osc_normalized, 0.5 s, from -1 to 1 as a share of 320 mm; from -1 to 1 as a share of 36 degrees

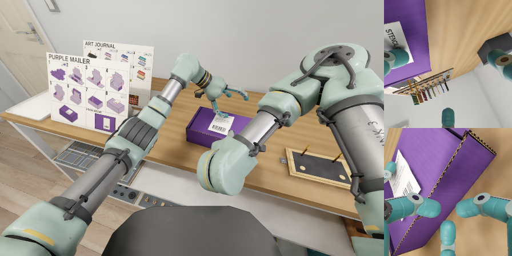R 443 -121 70, 74 -27 -61, -57 21 -79, 20, tips 0 -18 132, 16 9 132, -15 9 132. L 636 -167 127, 8 -76 -64, 100 10 2, 99, tips 0 58 147, 50 -28 147, -50 -29 147. Base. Head 0 43. Camera 108 0 474, 73 0 -68, 0 -100 0

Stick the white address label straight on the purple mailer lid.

[0.052, -0.029, -0.044, 0.000, 0.000, 0.000, 0.72, 0.000, 0.000, 0.000, 0.000, 0.000, 0.000, 0.000, 0.000, 0.000, -0.084, 0.028, 0.002, 0.000, 0.000, 0.000, -0.55, 0.000, 0.000, 0.000, 0.001, -0.001, -0.003, 0.000, 0.000, 0.000, 0.000, 0.000, 0.000, 0.000, 0.000]
